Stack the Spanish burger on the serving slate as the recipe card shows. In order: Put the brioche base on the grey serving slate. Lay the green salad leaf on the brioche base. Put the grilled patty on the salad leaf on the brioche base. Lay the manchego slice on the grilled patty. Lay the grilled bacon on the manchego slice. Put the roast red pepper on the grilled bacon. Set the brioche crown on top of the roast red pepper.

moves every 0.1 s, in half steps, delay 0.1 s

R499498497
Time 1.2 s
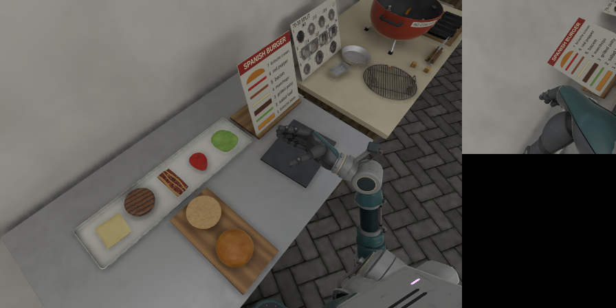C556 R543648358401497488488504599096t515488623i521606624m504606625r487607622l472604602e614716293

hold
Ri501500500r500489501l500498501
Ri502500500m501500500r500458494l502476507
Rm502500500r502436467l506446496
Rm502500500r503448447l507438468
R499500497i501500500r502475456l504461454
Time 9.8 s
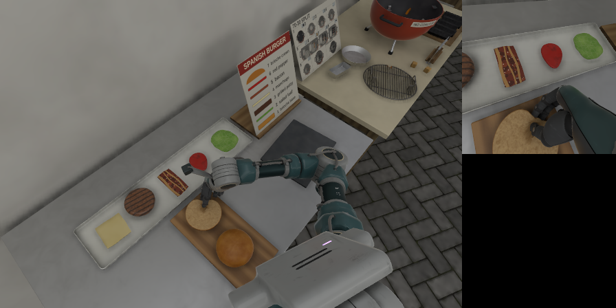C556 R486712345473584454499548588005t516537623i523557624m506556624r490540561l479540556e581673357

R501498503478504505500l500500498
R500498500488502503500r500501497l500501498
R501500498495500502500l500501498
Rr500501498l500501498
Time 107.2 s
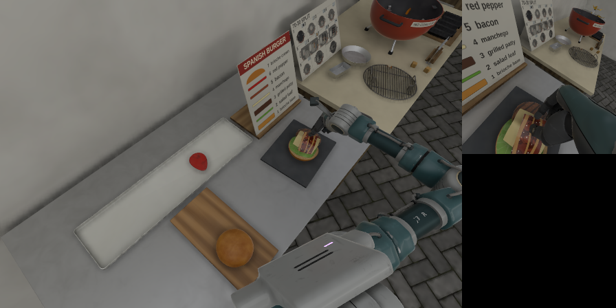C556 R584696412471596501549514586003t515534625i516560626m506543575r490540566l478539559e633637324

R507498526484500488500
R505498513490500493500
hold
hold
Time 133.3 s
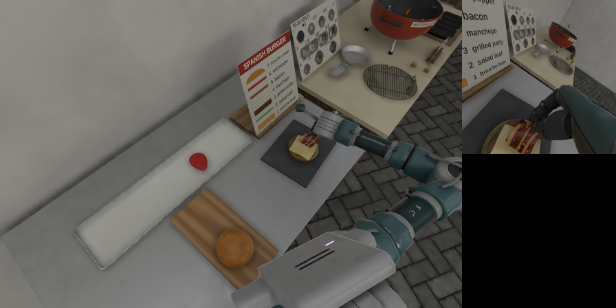C556 R585697410493598519559488580000t515539625i526549625m507553626r490541557l478542551e633636324

Rr499501499
Rr499502499
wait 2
R502498501504500497500
R504498506507500495500
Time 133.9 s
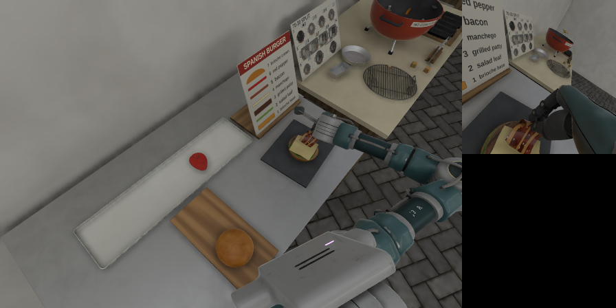C556 R586697410494598521559486580000t515539625i526549625m507553626r490543556l478542551e633636324

R506500510510500494500
R511500514509500495500
R514506518
R514514518
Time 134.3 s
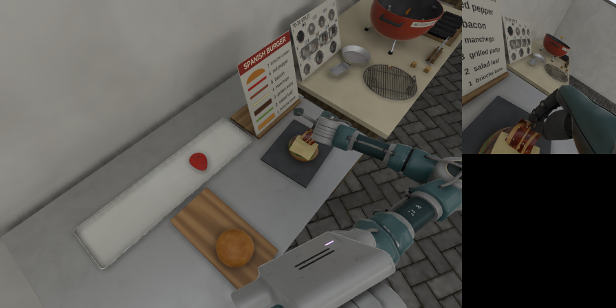C556 R588697414498596527558480579000t515540625i526549625m507553626r490543556l478542551e633636324

R511520514497500501500
R508520511494500504500
R503518504493500505500
R497514496493500505500
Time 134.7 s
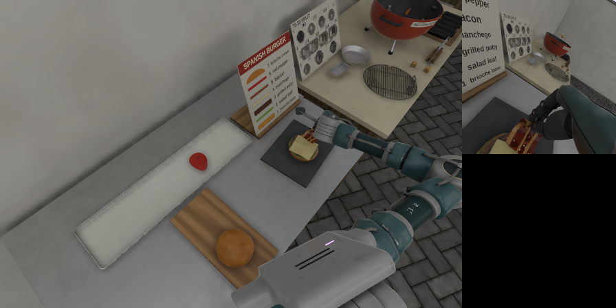C556 R590701417496597524558483579000t515540625i526549625m507553626r490543556l478542551e632636326

R492508489493500505500
R488502483493500505500
R485498477493500505500
R484498474493500505500
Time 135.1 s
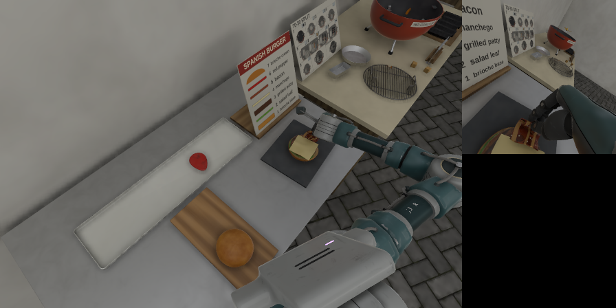C556 R588703414492598519559490580000t515540625i526549625m507553626r490543556l478542551e632636326

R480498472493498505500
R479500474490498506500
R479500474490500506500
R479500474493500505500
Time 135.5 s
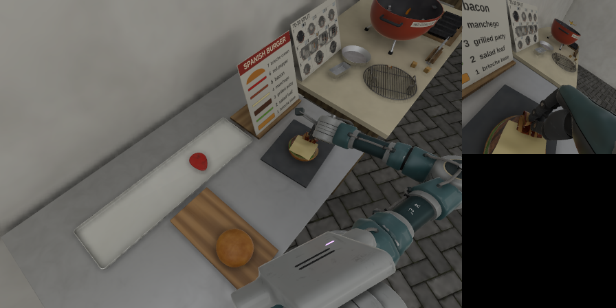C556 R584703409488598513559497581000t515539625i526549625m507552626r490543556l478542551e632636325

R483500476496500503500
R486500480
R488500483
R492500489
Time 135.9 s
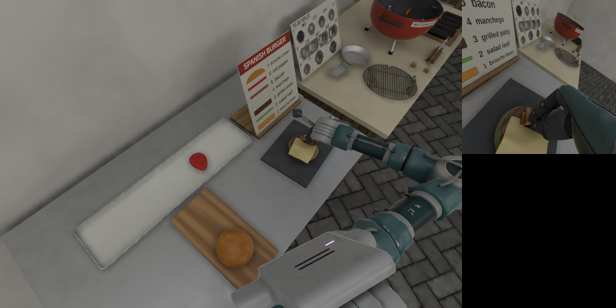C556 R581703405486598510559500581000t515539625i526549625m507552626r490543556l478542551e633635325

R496500494
hold
hold
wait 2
R503490504
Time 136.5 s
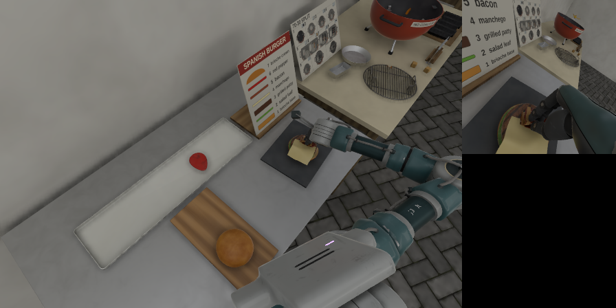C556 R580703404486598510559500581000t515539625i526549625m507552626r490543556l478542551e633635325

R505478507
R508460511503500504500
R509450509504500506500
R507442504508500511500e516500472
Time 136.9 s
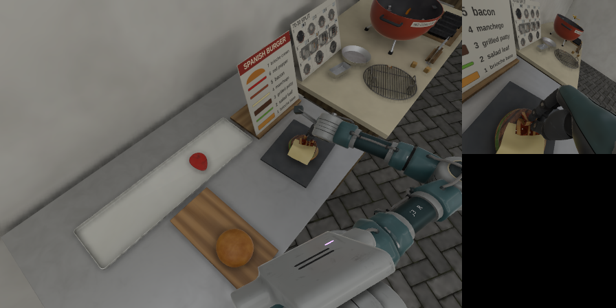C556 R582696407484598511559500581000t515540625i526549625m507552626r490543556l478542551e634635323

R504440500511500514500e518504467
R504446497512500517500
R503456495510500516500
R500474496506500510500
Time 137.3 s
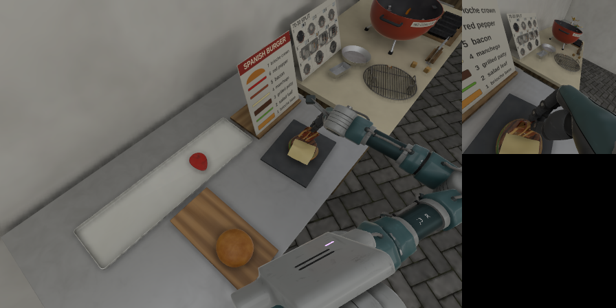C556 R582685407474595519559500581000t515540625i526549625m507552626r490543556l478542551e637635316

hold
hold
hold
hold
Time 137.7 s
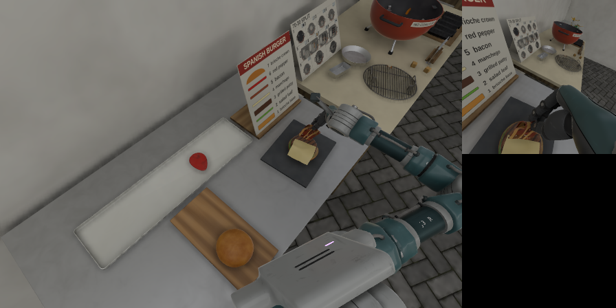C556 R582684407472594520559500581000t515540625i526549625m507552626r490543556l478542551e637635315

hold
hold
hold
hold
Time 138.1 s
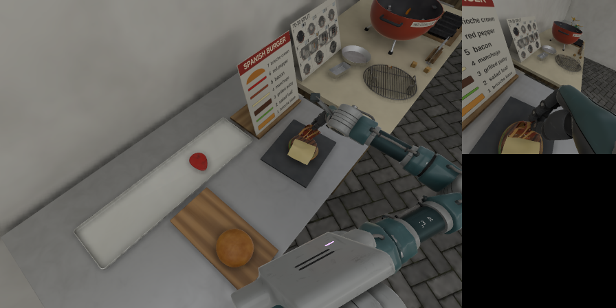C556 R582684407472594520559500581000t515540625i526549625m507552626r490543556l478542551e637635315

hold
hold
hold
hold
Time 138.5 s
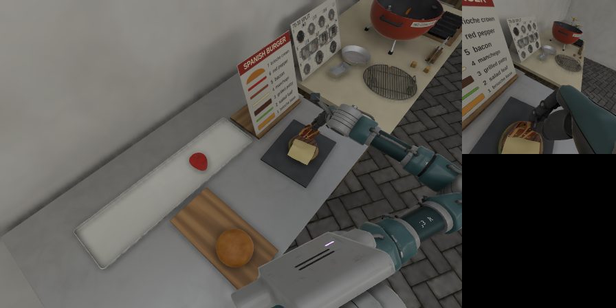C556 R582684407472594520559500581000t515540625i526549625m507552626r490543556l478542551e637635315

hold
hold
hold
hold
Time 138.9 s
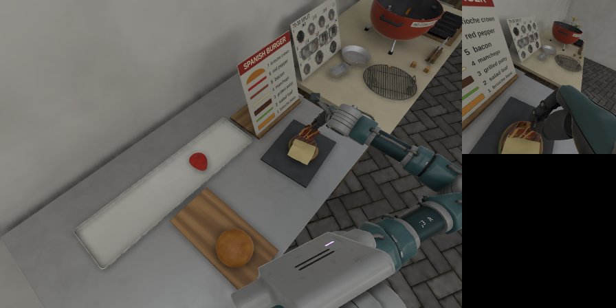C556 R582684407472594520559500581000t515540625i526549625m507552626r490543556l478542551e637635315

hold
R489478490
R477456484501498503500
R456444472501496507500
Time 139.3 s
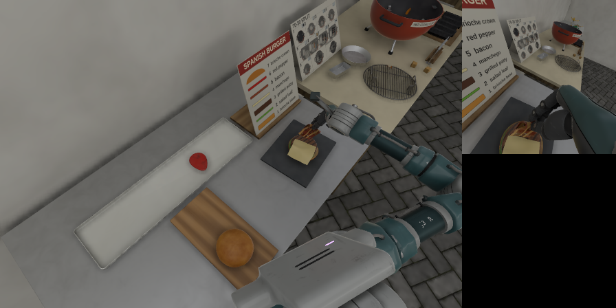C556 R580680406472594520559501581000t515540625i526549625m507552626r490543556l478542551e637635315

R438450463502492510500
R420468454503490512500
R409490453504488515500
R404508455501488516500
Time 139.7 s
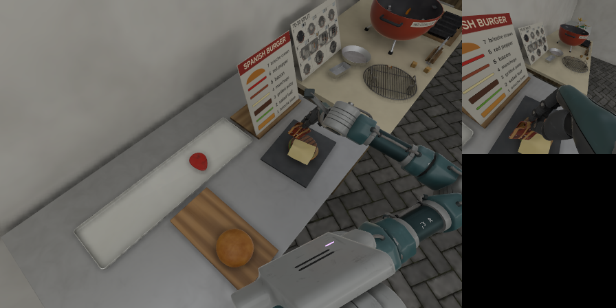C556 R565673397462591520553504585000t515540625i526549625m507552626r490543556l478542551e637636317

R403520461498490513500
R401530465495494506500
R401536470490496502500
R402540468487498496500
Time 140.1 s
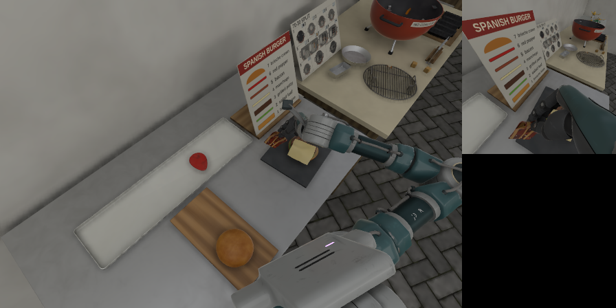C556 R544679390456589515548509587000t515540625i526549625m507552626r490543556l478542551e630638329

R404536464485500490500
R405530453482504487500
R407520444479506483500e395524591
R415514432479506479500e386516582
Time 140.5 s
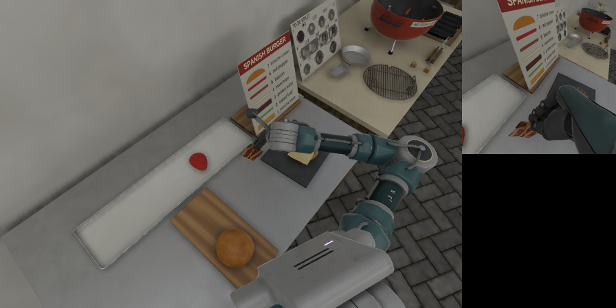C556 R525686381465593504551516584000t515539625i526549625m507552626r490543556l478542551e611643349

R421508426479508479500
R425514421479508479500
R430522425478506481500i496492497e387500545
R445538440483504485500e413482528
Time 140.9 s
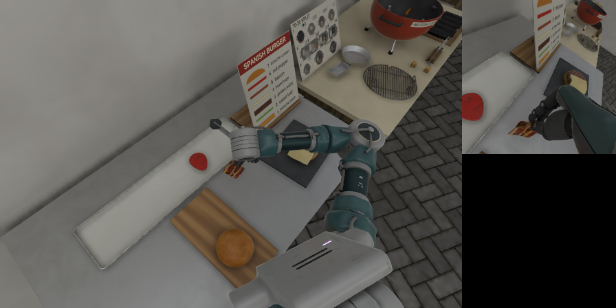C556 R510689366479597491558520579000t515539625i526549625m507552626r490543556l478542551e586645362

R460546458489504490500
R481546475e470488507
R493542488e490496502
R496536494e496502500
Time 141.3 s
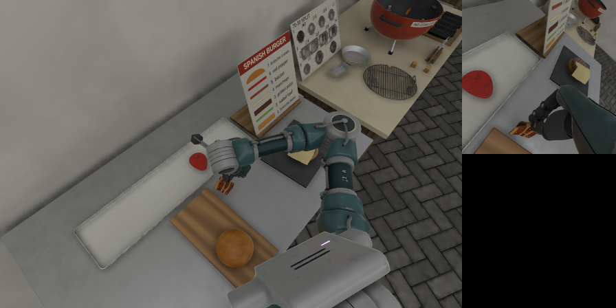C556 R505698360483598487561521577000t514539625i525549625m507552626r490543556l478542551e577643364

R495538491
R489530486
R486522480
R480510472
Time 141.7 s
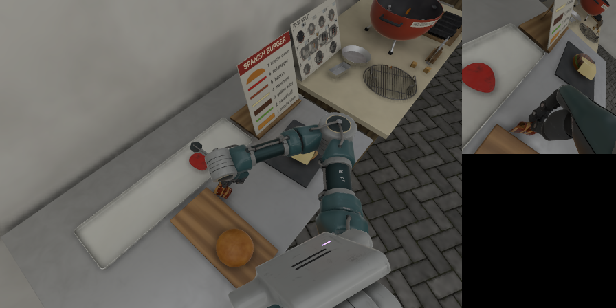C556 R503705358483598487561521577000t514539625i525549625m507552626r490543556l478542551e574645365

R477502469
R476496466
R476496466
R478502467
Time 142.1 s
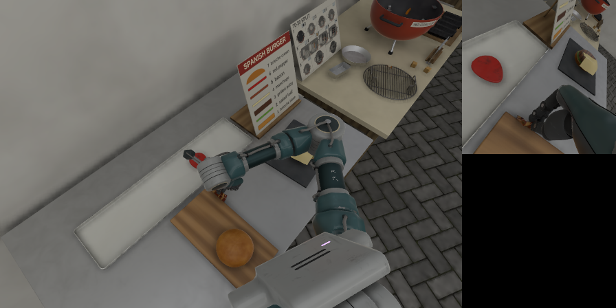C556 R498705352483598487561521577000t514539625i525549625m507552626r490543556l478542551e567647366

R477510469
R480518472
R482524473
R486526478
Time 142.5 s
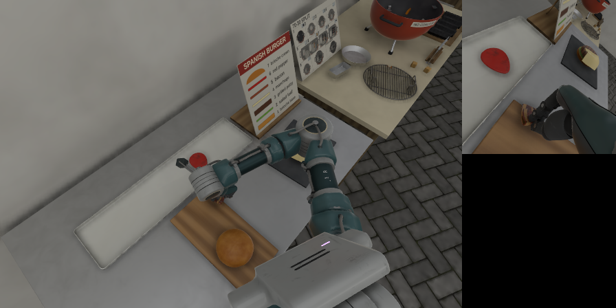C556 R494708347483598487561521577000t514539625i525549625m507552626r490543556l478542551e560649366

R490524484
R494514490
hold
hold
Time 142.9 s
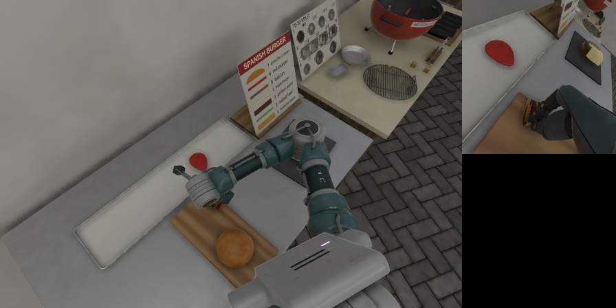C556 R492712345483598487561521577000t514539625i525549625m507552626r490543556l478542551e558651366

R501500498
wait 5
R503502504
R507502508
R510502512
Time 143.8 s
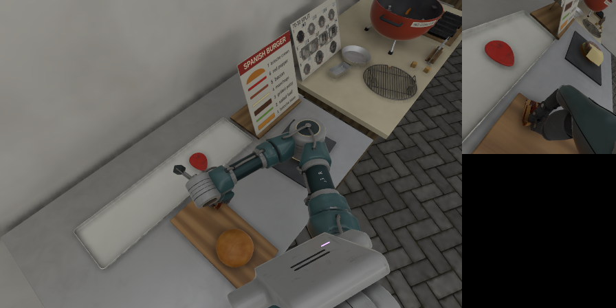C556 R493712346483598487561521577000t514539625i525549625m507552626r490543556l478542551e559651366

R508502511
R504500506e509494500
Re506494501
hold
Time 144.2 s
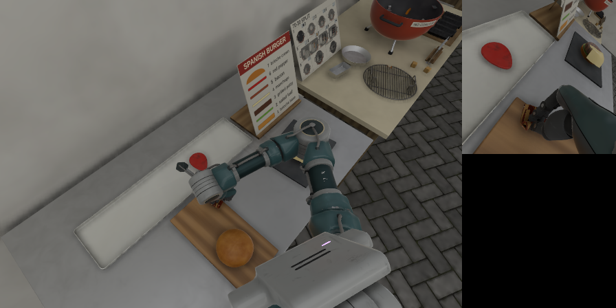C556 R494712348483598487560521577000t514539625i525549625m507552626r490543556l478542551e561650366

hold
R503482499
R505462503498502499500
R513450511e517456502
